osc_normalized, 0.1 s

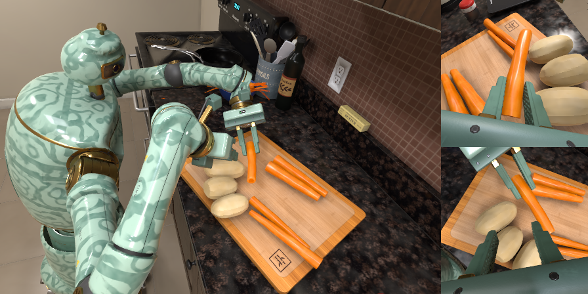R 454 -314 174, 59 35 -73, 72 -64 28, 48. L 559 -262 121, -3 -80 -60, -87 32 -38, 25. Camera 270 -728 594, 29 69 -66, 94 -32 9

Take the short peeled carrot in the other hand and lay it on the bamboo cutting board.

[0.000, 0.000, 0.000, 0.000, 0.000, 0.000, 0.13, 0.049, -0.028, -0.039, 0.011, 0.043, 0.082, 0.73]
